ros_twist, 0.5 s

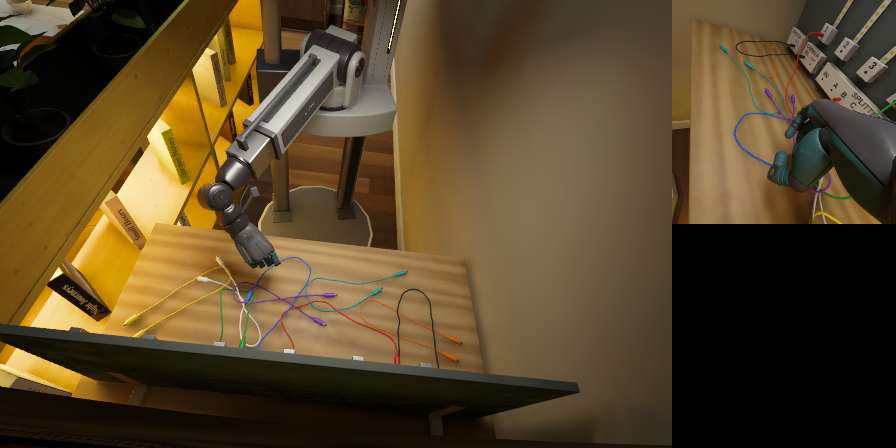R 532 -211 75, -12 18 -98, 83 56 0, 8, tips 17 29 104, 18 67 105, 7 36 87, -9 31 78, -18 32 70. Base. Camera 1011 -161 899, -57 15 -81, 12 99 9

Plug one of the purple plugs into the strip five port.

twist: {linear: {x: -0.004, y: -0.006, z: -0.038}, angular: {x: 0.00, y: 0.00, z: -0.01}}
gripper: {position: 0.008}
thumb: {thumb_x: 0.000, thumb_y: 0.000, thumb_z: 0.000}
index: {index_x: 0.000, index_y: 0.000, index_z: 0.000}
middle: {middle_x: 0.000, middle_y: 0.000, middle_z: 0.000}
ring: {ring_x: 0.000, ring_y: 0.000, ring_z: 0.000}
little: {little_x: 0.000, little_y: 0.000, little_z: 0.000}
cmd_vel: {linear: {x: 0.000, y: 0.000}, angular: {z: 0.000}}
